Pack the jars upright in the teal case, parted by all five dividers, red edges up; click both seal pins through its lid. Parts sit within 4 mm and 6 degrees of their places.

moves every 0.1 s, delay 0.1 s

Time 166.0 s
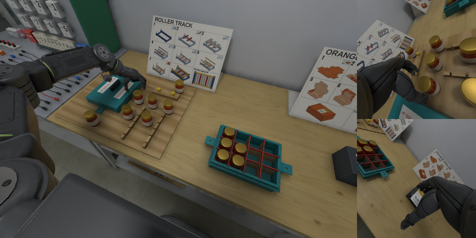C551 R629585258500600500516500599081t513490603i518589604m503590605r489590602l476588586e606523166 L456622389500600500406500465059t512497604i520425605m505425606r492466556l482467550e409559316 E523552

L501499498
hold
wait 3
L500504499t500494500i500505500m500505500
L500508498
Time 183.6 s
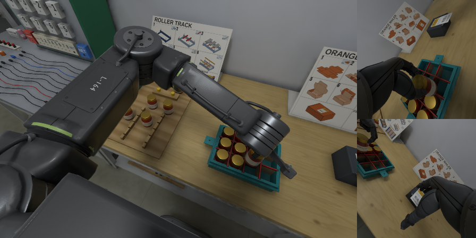C551 R629585258500600500516500599081t513490603i518589604m503590605r489590602l476588586e605523166 L564607300499600500419500441034t513485604i520440605m506438605r492465547l482465543e483547328 E523552

L501509497
hold
hold
hold
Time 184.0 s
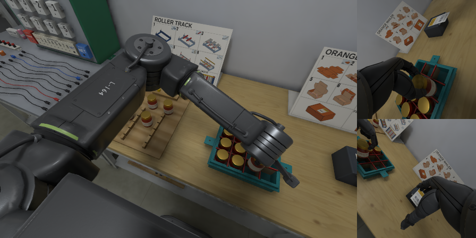C551 R629585258500600500516500599081t513490603i518589604m503590605r489590602l476588586e605523166 L566612298500600500419500441034t513485604i520440605m506438605r492465547l482465543e486549327 E523552

hold
hold
hold
L498499500
L497499500
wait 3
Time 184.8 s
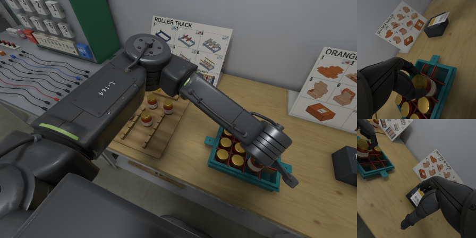C551 R629585258500600500516500599081t513490603i518589604m503590605r489590602l476588586e605523166 L566612298500600500419500441034t513485604i520440605m506438605r492465547l482465543e486549327 E523552

hold
L500501500
L501503500
L501507499
L501510499
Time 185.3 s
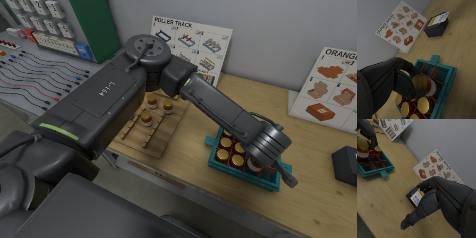C551 R629585258500600500516500599081t513490603i518589604m503590605r489590602l476588586e605523166 L566612299500600500419500441034t513485604i520440605m506438605r492465547l482465543e486550327 E523552

L500512499
L499514499
L499516499
L499519499
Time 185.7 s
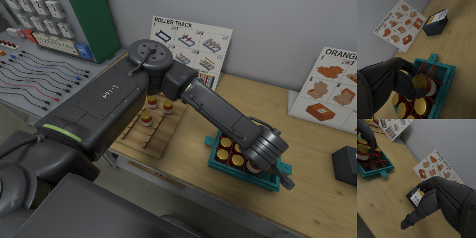C551 R629585258500600500516500599081t513490603i518589604m503590605r489590602l476588586e605523166 L567616298500600500419500441034t513485604i520440605m506438605r492465547l482465543e487552327 E523552

L499522500
L499524500e504514497
L498523500e504512497
L498521499
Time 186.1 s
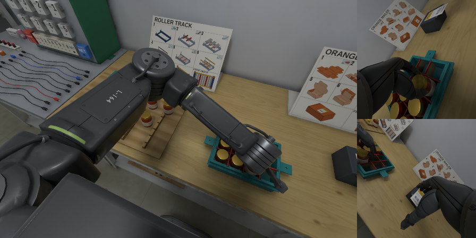C551 R629585258500600500516500599081t513490603i518589604m503590605r489590602l476588586e605523166 L567623299500600500419500441034t513485604i520440605m506438605r492465547l482465543e487557326 E523552

L498516499t502480495i499510497r500499499
L499512499
hold
hold
